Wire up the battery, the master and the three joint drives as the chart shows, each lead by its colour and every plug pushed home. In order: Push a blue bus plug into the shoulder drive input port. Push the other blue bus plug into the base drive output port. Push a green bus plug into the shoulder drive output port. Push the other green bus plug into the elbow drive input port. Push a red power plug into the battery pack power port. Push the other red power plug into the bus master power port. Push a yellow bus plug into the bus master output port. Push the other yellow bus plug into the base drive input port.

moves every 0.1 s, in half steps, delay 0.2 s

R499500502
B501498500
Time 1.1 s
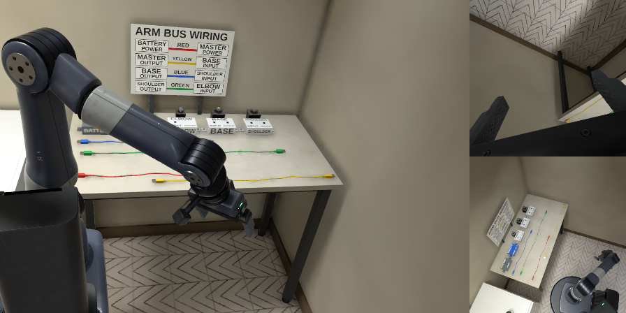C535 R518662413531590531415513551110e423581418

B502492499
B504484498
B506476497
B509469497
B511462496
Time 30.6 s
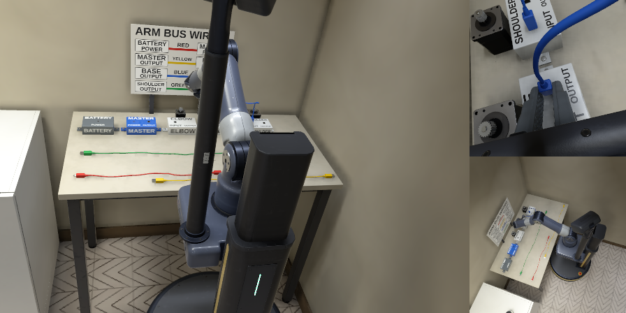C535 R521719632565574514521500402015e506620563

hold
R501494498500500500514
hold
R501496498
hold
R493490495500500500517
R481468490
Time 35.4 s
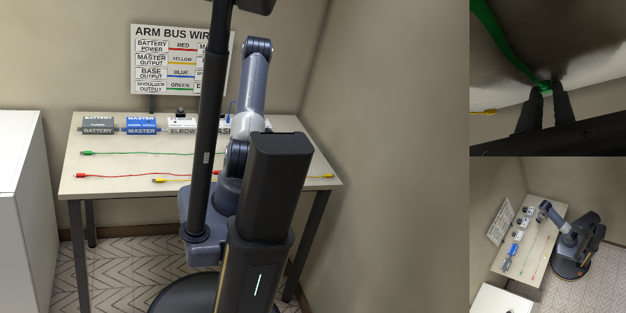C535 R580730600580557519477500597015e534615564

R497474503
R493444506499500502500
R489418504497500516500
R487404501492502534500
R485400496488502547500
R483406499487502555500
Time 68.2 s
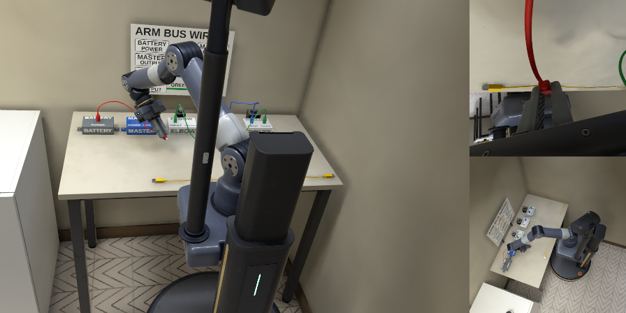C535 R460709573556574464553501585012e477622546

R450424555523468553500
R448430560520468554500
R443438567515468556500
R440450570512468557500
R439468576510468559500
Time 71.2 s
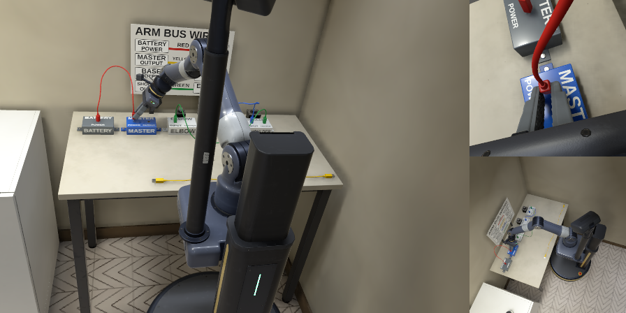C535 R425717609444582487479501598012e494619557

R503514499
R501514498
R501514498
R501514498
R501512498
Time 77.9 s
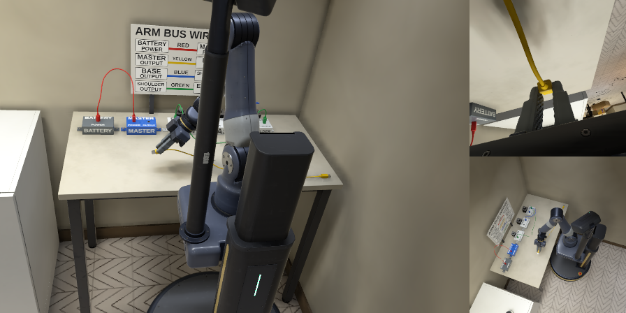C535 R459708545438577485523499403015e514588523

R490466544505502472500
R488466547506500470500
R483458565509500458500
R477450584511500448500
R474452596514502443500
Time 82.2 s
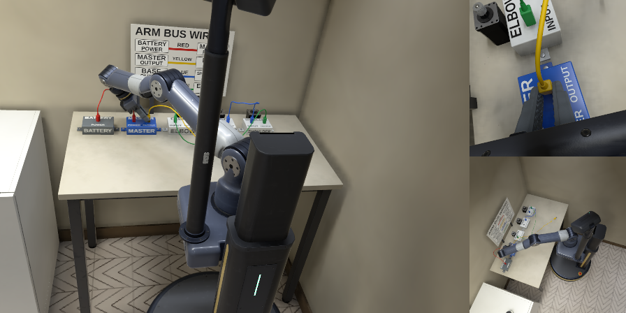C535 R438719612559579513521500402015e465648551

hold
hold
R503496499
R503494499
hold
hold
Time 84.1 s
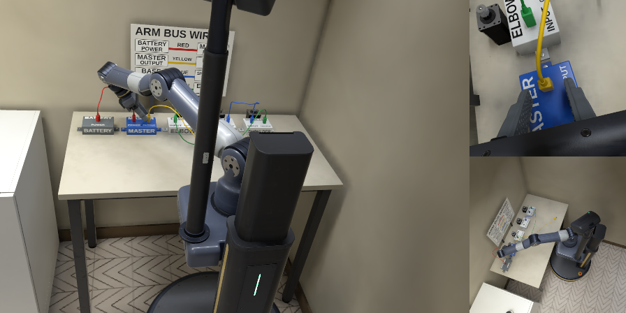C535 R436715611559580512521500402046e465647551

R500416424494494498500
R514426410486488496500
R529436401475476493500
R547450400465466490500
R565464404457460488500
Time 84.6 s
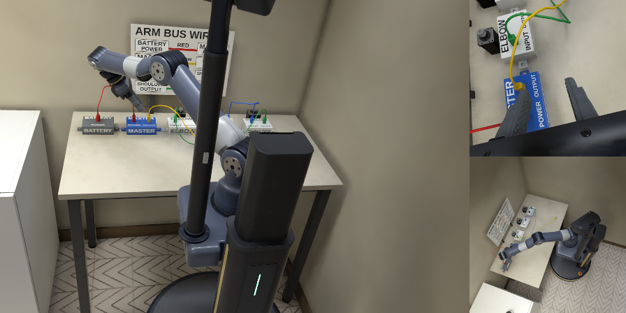C535 R435695592559580511529492404046e467628540

R585474419451456488500
R603482437446454490500
R612490457447454491500
R619498470447454492500
R621502482447456492500
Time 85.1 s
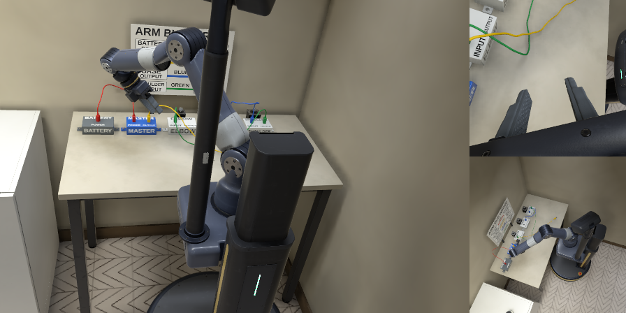C535 R456687571564577504559453435046e480605528

R622504489444456493500
R623508492445456496500
R623514496445456496500
R623516498445458496500
R620518499444458498500
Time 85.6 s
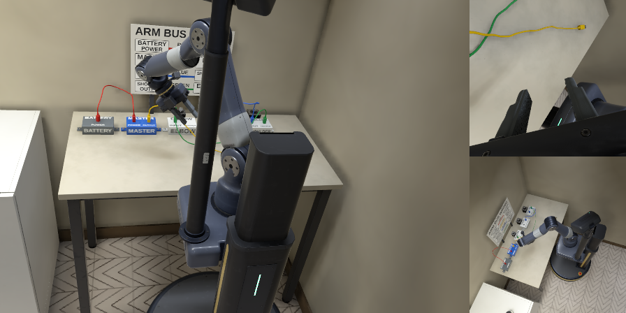C535 R488688567569572495572431493046e496594525

R620522499444460500500
R620526499443460502500
R617528500444460504500
R618530498444460504500
R616534499444462504500
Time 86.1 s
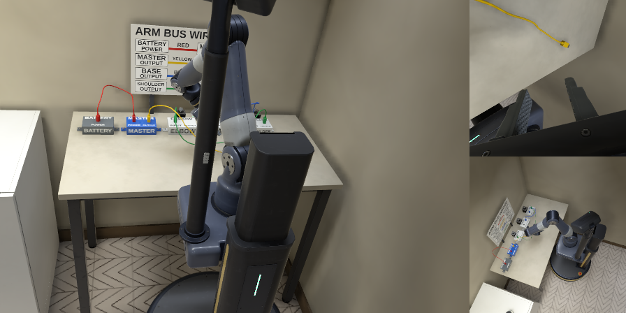C535 R520694567573567486563443553046e507591528

R616540499441462505500
R614544499443464506500
R610548497451470507500
R606556497463476506500
R597564496477484503500
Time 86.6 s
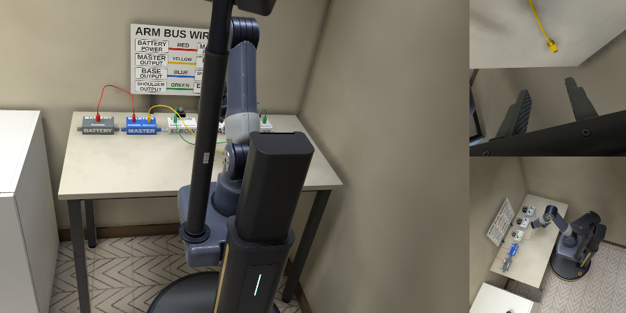C535 R551704567576561477540485591046e517594538

R581566493488492502500
R557558494496496500500
R532544496
R514524497
hold
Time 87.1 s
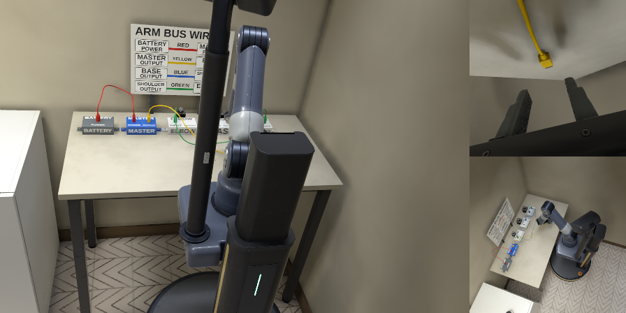C535 R571720566577559475531501595046e528604553

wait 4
R500500500
hold
R500500500
hold
hold
R510518498499500502492
R519534497499500502483
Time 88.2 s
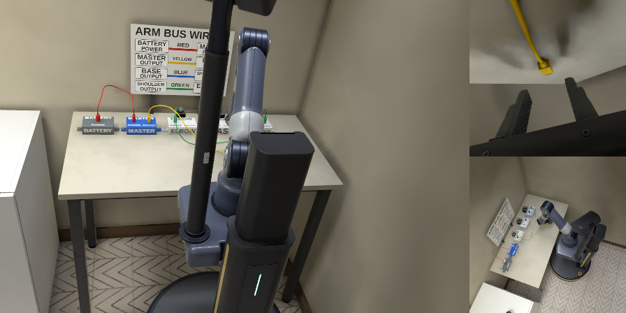C535 R572722566577559475530500595046e529606556

R520536498
R514528497
R507516499
hold
hold
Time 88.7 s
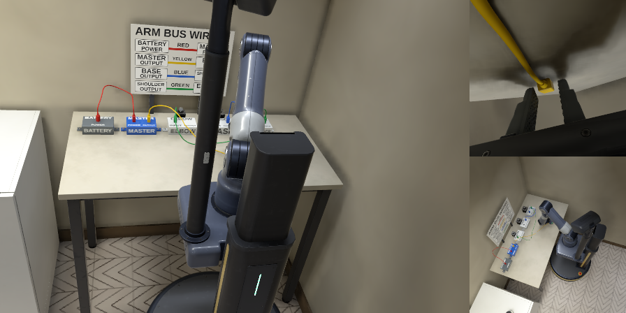C535 R576730566576559475530501595029e532612561

R499498497502500501471
hold
hold
hold
hold
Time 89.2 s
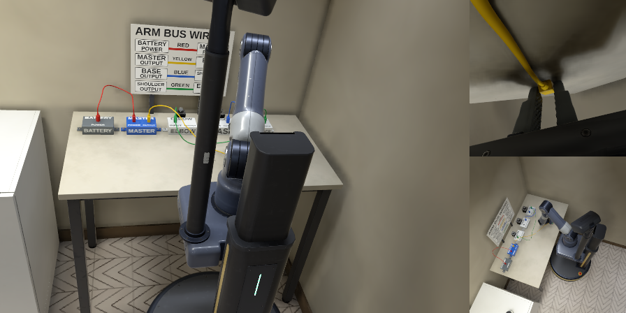C535 R576730566576560476530500595016e532612561

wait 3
R482480506
R460460513
R435442520501496507500
R420432525504494517500
R408428526510490533500
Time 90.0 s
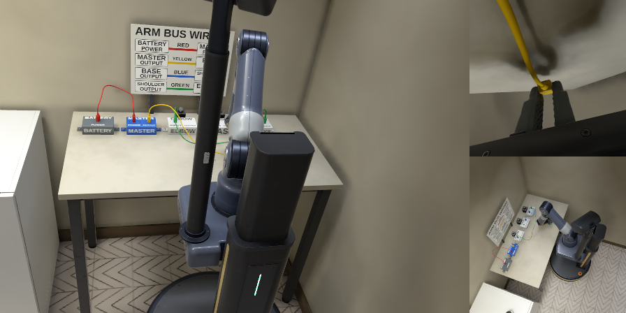C535 R570724568576560476530500595015e529609558

R403428528513484547500
R402432532512482557500
R402436536511480561500
R401438543508480562500
R403440550506480561500
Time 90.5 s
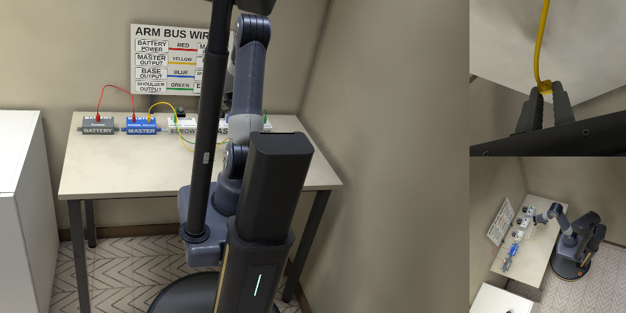C535 R544705576550586491517500599015e524590531

R407446560504480562500
R410450573503480564500
R426460588500480565500
R442474601498480565500
R459498611497480562500
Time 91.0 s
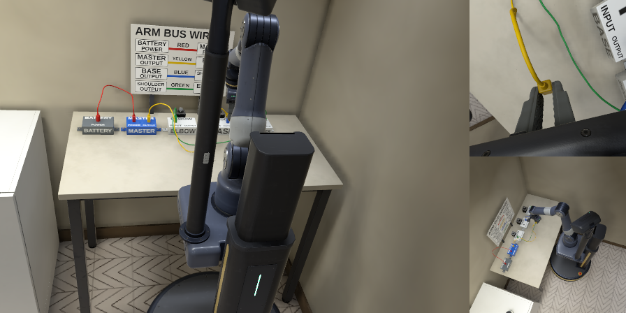C535 R519690591496600499498501600015e528585520

R474522613495482559500
R486548605494484550500
R491566592494488539500
R492580570496494524500
R495582548500498511500
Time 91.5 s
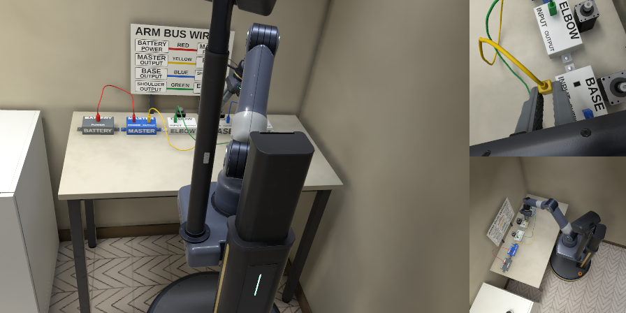C535 R510695620449585489480500598015e535600549

R498570525
R501550509
R502526501
R501508498
hold
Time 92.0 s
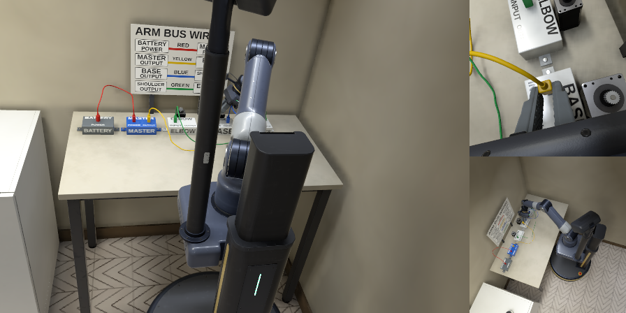C535 R508712629443581487478500597015e537617565

hold
hold
hold
hold
R501504498
R502510496
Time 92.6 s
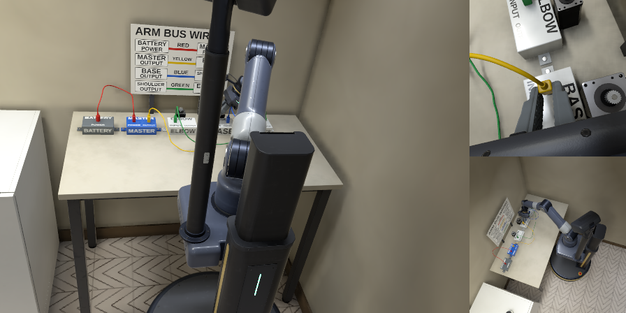C535 R508713629443581487478500598015e537618566

R502514496
R501518498
R501518498
R501518498
R503518499
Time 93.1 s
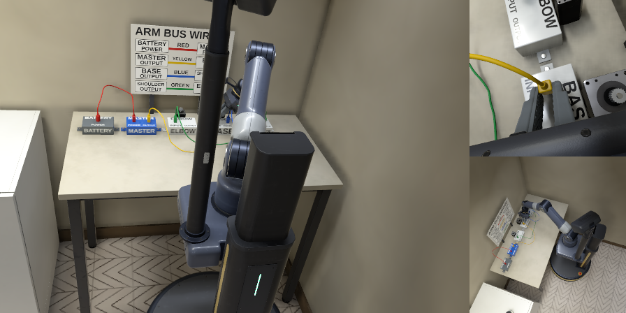C535 R508717629443581487478500598015e537619567

R503514499500500500500
hold
R501510498
R501512498
hold
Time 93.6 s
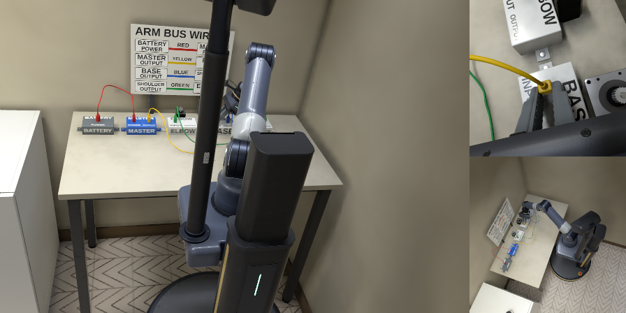C535 R508719629442580487478499598015e538621568

R503510499
hold
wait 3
R501498498501500498500
R501496498
hold
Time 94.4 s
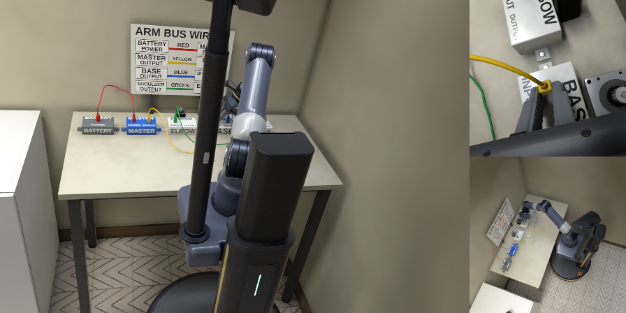C535 R508719629442580487478499598015e538622568

R503496499501500498500
hold
hold
R503496499500500500500
R503496499500500500515
R503496499500500500514
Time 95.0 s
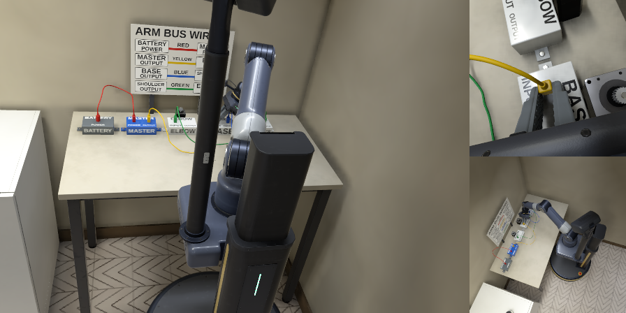C535 R508719629443581488478499598015e538621568

hold
hold
R505488498500500500517
R517470496
R529450484
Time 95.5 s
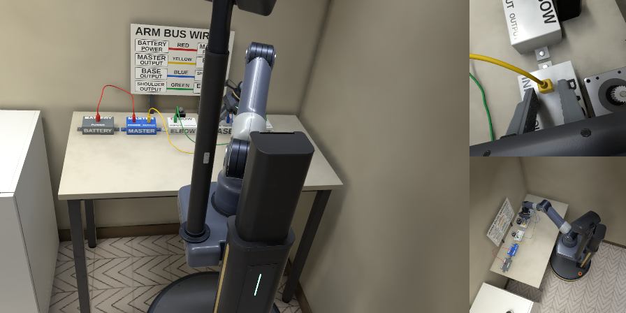C535 R509719629443581487478500598030e538621568

R536432467
R535422450506504501500
R530422435514510502500
R523430425526520505500
R517440425536526507500
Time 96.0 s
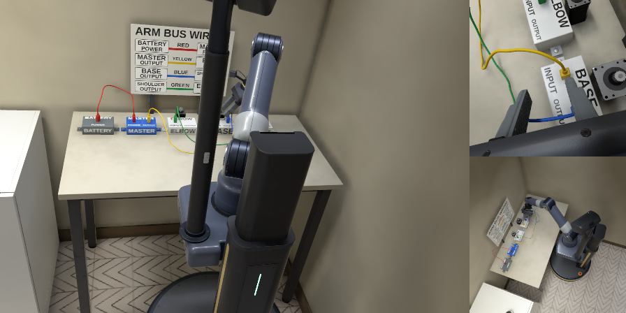C535 R516703621442581492481496598046e541610559

R514446421543530507500
R512448416545532506500
R510454415543532507500
R508460416543532507500
R506468424534526506500
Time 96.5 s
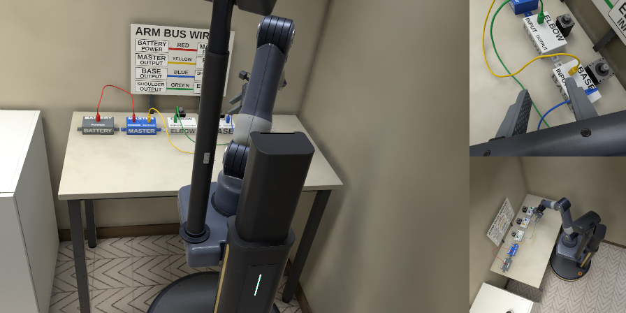C535 R521687600441572537508460591046e540587524

R504476439521516502500
R502486464508506501500
R500494485502502501500
hold
hold
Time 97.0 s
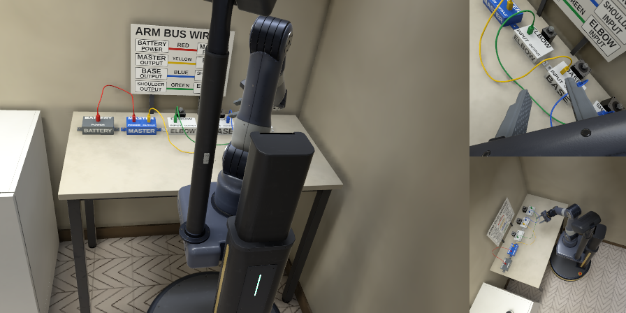C535 R523680584447559561524441577046e533581498

hold
hold
hold
hold
hold
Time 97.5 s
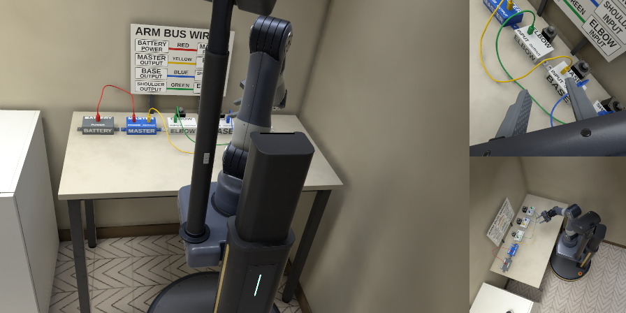C535 R523680584447559561524442578046e533581498

hold
hold
hold
hold
hold
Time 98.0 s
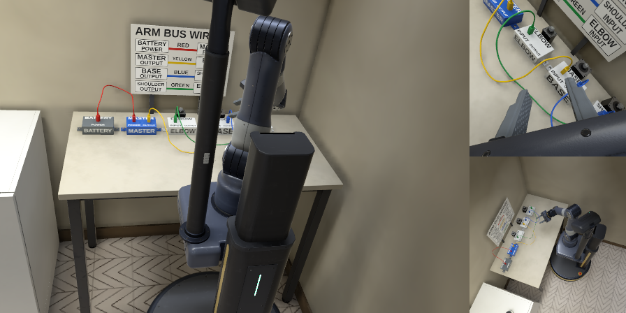C535 R523680584447559561524442578046e533581498

done
